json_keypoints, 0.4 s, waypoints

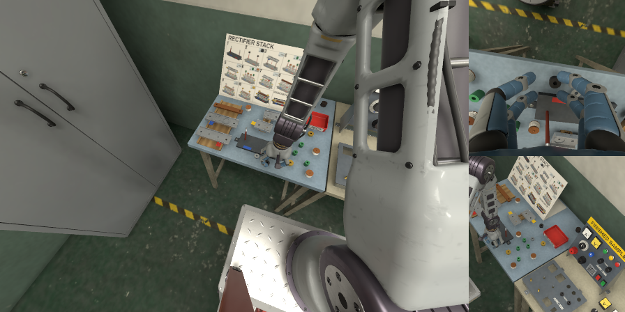R 541 151 870, 1 0 -100, -14 99 0, 33, tips 18 -25 146, 18 24 146, -18 25 147, -18 -25 146. Camera 187 210 1501, 46 15 -88, 31 -95 0
{"arm": {"points": [539.5, 150.4, 990.4, 544.2, 124.7, 870.3, 536.9, 177.3, 870.5], "thumb": [18.4, -24.8, 146.2], "index": [18.4, 24.3, 146.5], "middle": [-18.4, 24.6, 146.5], "ring": [-18.4, -24.6, 146.3]}}

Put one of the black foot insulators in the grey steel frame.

{"arm": {"points": [530.1, 171.9, 991.5, 530.1, 145.4, 871.4, 532.7, 198.9, 871.6], "index": [18.4, 24.9, 146.7], "middle": [-18.4, 24.2, 146.6], "ring": [-18.4, -25.0, 146.4]}}
